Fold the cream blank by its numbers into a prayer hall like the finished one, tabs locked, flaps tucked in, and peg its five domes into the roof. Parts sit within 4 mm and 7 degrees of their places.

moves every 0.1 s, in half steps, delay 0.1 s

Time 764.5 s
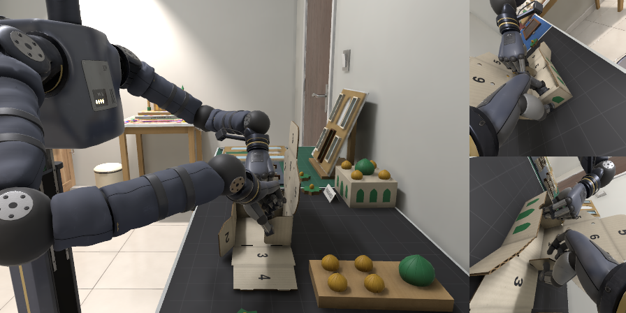C514 R520582424550586508515482597014t516525607i518564608m507545566r490542558l478541553e433544348 L512583461503600497507503600004t515462623i523443623m507444622r490456555l478459551e475540553

R494466502l501498503
R496478500500498502500m500499504r500499505
Rl500500502
hold
hold
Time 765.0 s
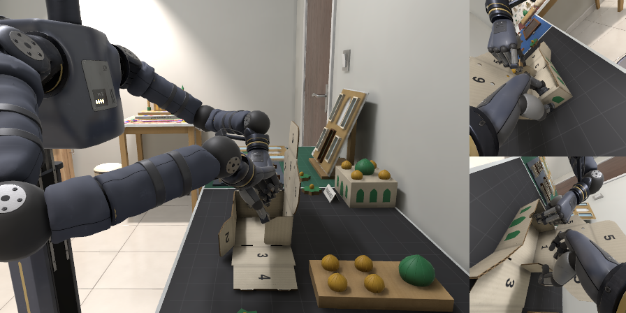C514 R518574424549587508514482597021t516522607i517572608m507544573r490540566l479538558e433542346 L512583461503600497507503600004t515462623i523443623m507444622r490456555l478459551e475540553

Rl500501501
Rm500500501
R504502500
R504500500
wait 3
R496490488508510508500t501499500i500501500
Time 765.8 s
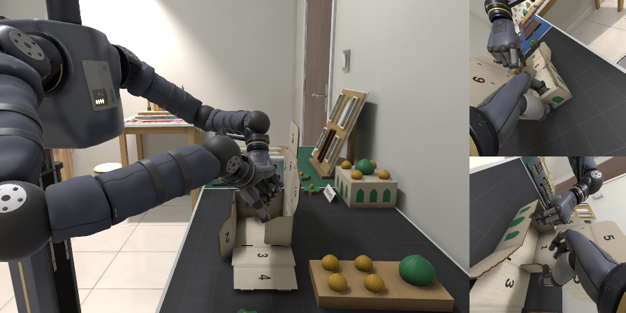C514 R518574424549587508514483597021t516522607i517572608m507544574r490540566l479539559e433542346 L512583461503600497507503600004t515462623i523443623m507444622r490456555l478459551e475540553

R488478478516520516500
R484476474520526518500t500499500
R484478476520526518500
R484482480520524520500
R484486482520524520500
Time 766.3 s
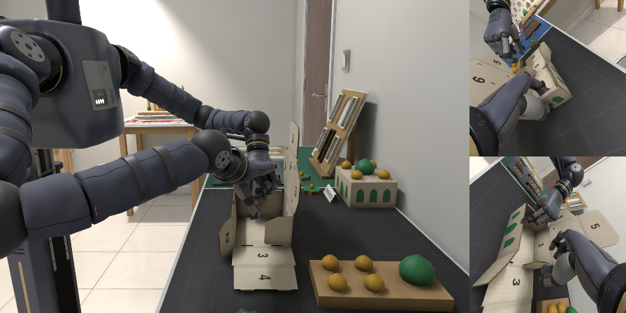C514 R514569419540591512533473591022t517521607i517573608m507544575r490540566l479539559e428540342 L512583461503600497507503600004t515462623i523443623m507444622r490456554l478459551e475540553

R482490488520524520500
R482494490520526518500
R480500494516528512500
R476504498512532504500
R472504506508534500500
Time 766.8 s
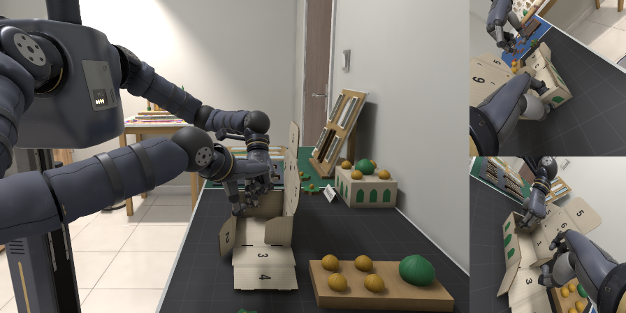C514 R508566417530593520557465574022t516521607i517573608m507544575r490540566l479539559e420538338 L512583461503600497507503600004t515462623i523443623m507444622r490456554l478459551e475540553

R470506510508536500500
R470508514508536498500
R470510514508536498500
R474510512508536498500
R478512510508536498500
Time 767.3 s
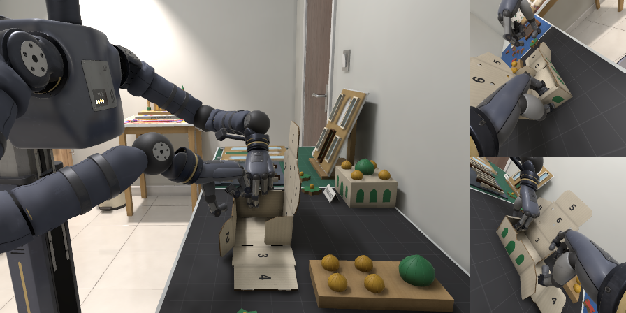C514 R499567419537591517577459550022t516521607i517573608m507544575r490540566l479539559e406549344 L512583461503600497507503600004t515462623i523443623m507444622r490456554l478459551e475540553

R486516506506536498500
R492526500506534500500
R500554494504520500500
R506578488500504500500
R512560484498484502500
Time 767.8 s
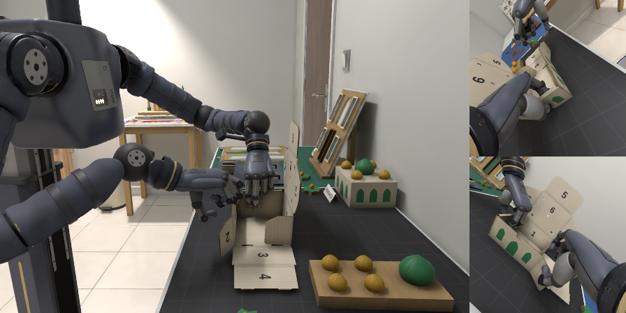C514 R495574420543590512587456523022t516521607i517573608m507544575r490540566l479539559e393563360 L512583461503600497507503600004t515462623i523443623m507444622r490456554l478459551e475540553

R518528482498470502500
R524510480498462504500
R528510482500460506500
R536510484500462504500m499499501
R542510490498462504500
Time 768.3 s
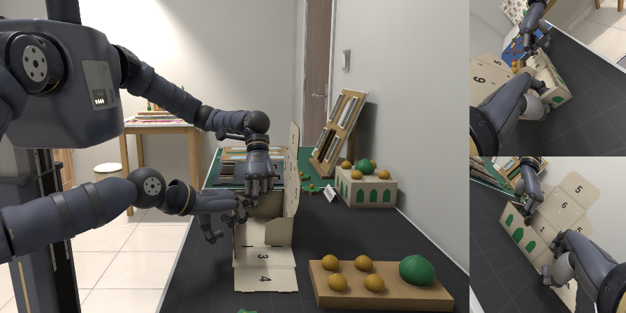C514 R498581417537591521579458545022t516521607i517573608m507544573r490540566l479539559e401549344 L512583461503600497507503600004t515462623i523443623m507444622r490456555l478459551e475540553

R542508498498464504500
R542506502500466502500m500500502
R538504510502468502500e572454492
R536502516500468502500m500500502e556488510
R530498528500464500500
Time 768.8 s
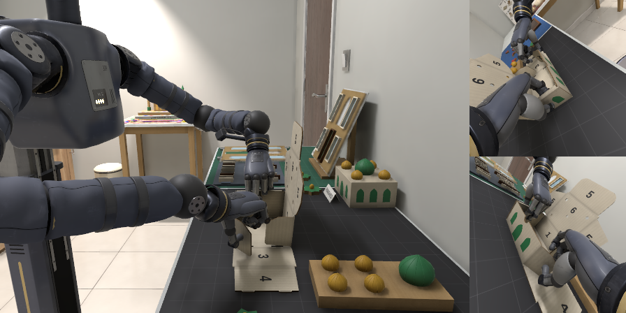C514 R508583417527591530561460568022t516521607i517573608m506543574r490540566l479539559e422532335 L512583461503600497507503600004t515462623i523443623m507444622r490456555l478459551e475540553

R524498540502462500500m501500500
R516498548502462500500t500501499
R504498556502460500500m500501499
R488502560500460500500
R468504560494462502500
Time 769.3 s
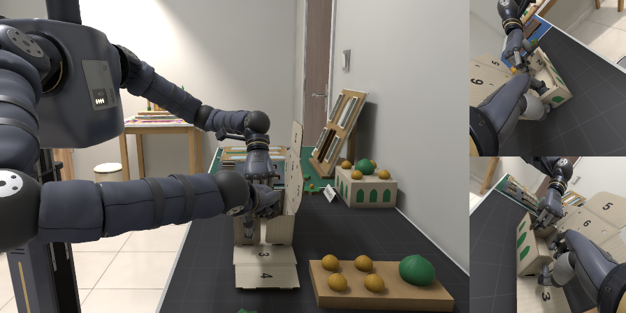C514 R511582428516591538535459584022t516521606i517573608m507543575r490540566l479539559e434538344 L512583461503600497507503600004t515462623i523443623m507444622r490456554l478459551e475540553

R462504548492470502500
R476504526496484502500
hold
hold
hold
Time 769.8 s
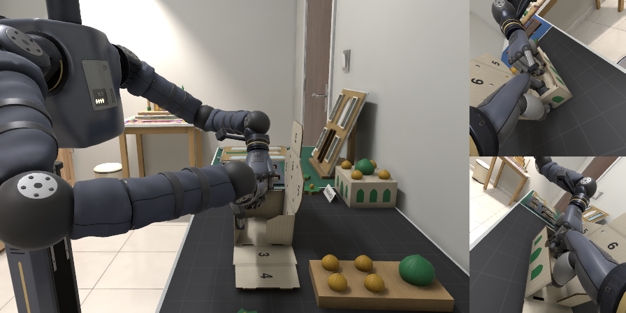C514 R504582438507593537516463591022t516521606i517573608m506544574r490540566l479539559e440539348 L512583461503600497507503600004t515462623i523443623m507444622r490456554l478459551e475540553

hold
Rt501500501
hold
R510498494
R526486478500504500500
R536468466500506500500
R530452462
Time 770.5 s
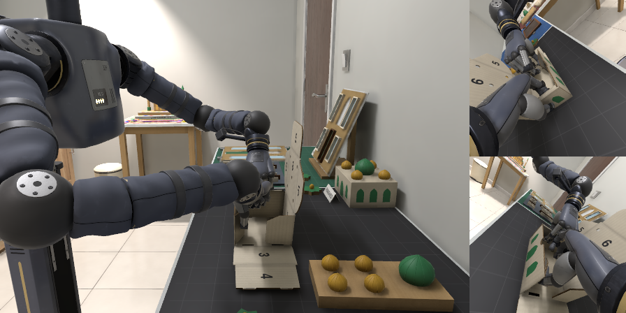C514 R506581436508593537518462591022t517521607i517573608m506544574r490540566l479539559e440539348 L512583461503600497507503600004t515462623i523443623m507444622r490456554l478459551e475540553

R516450454t498493501i499506501e498466476
R502460432498494502500t498489508i498511509
R494474408496490502500
R492482398496488502500
R494494400494488502500t499498502i500501501
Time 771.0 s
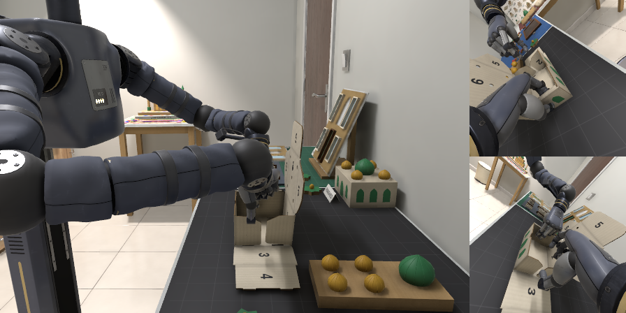C514 R509569417506593535515464592038t515511614i515584616m506544574r490540566l479539559e437531341 L512583461503600497507503600004t515462623i523443623m507444622r490456554l478459551e475540553

R500520406492490502500
R508546416488492502500t500499501
R512570432484494504500t501500500e508500504
R516578446482496502500
R516572456484498502500
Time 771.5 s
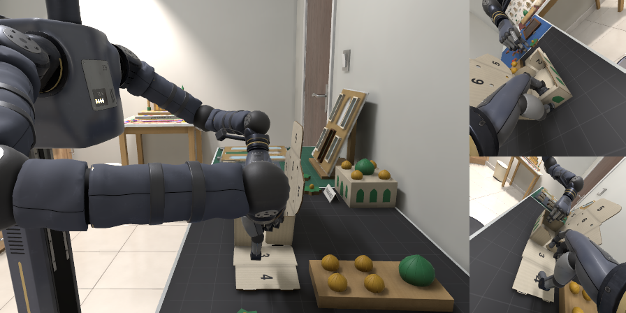C514 R508577396503596528509472596039t515509616i515584616m506544574r490540566l479539559e434529338 L512583461503600497507503600004t515462623i523443623m507444622r490456554l478459551e475540553

R512554468488498502500
R506528484492498502500
R504510496
hold
R504502500
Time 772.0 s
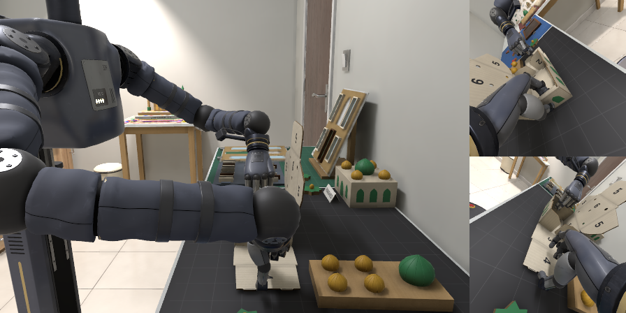C514 R510588389501598519507481598039t515510615i515584616m506544574r490540566l479539559e437531341 L512583461503600497507503600004t515462623i523443623m507444622r490456554l478459551e475540553

R504504500502500500500
R506508500506500500500
R506510500510500500500
R508512500512498498500
R508512504510498498500
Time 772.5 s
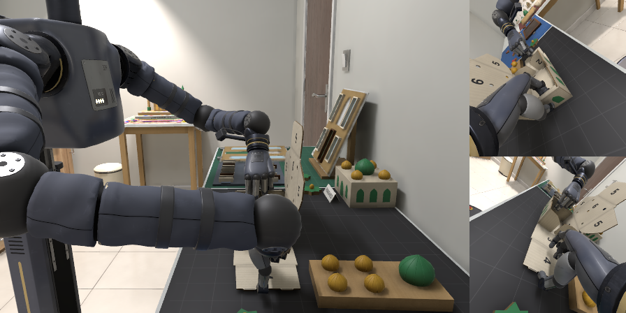C514 R511589389502597524507476597039t515510615i515584616m506544574r490540566l479539559e437532341 L512583461503600497507503600004t515462623i523443623m507444622r490456554l478459551e475540553

R506508510506500500500
R504504514
R502502518
R502502520
R502498516502498502500
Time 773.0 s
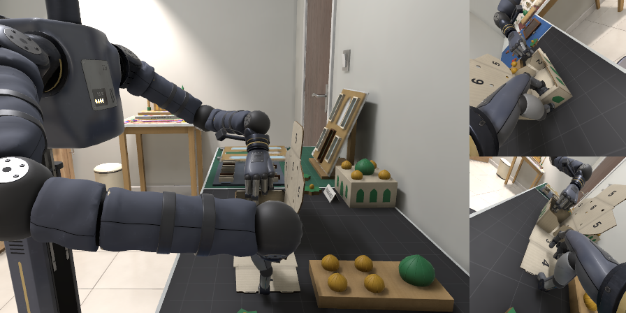C514 R511589391503596527507473596042t515507616i515584616m506544574r490540566l479539559e438533343 L512583461503600497507503600004t515462623i523443623m507444622r490456554l478459551e475540553

R502494514t500505499
R502488514t500506499
R502482514t500508498
R502480516
R504478518t500510497
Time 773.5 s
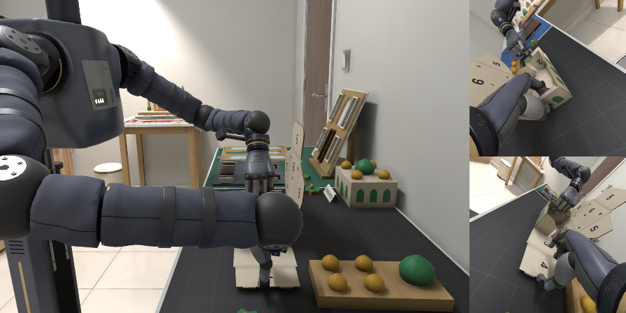C514 R511586392502596526506473596044t515504617i515584616m506544574r490540566l479539559e437533342 L512583461503600497507503600004t515462623i523443623m507444622r490456555l478459551e475540553

R504478522t500511497
R504478526
R502478530t499511496e504492496
R502480534t499511496
R504484538t499511496
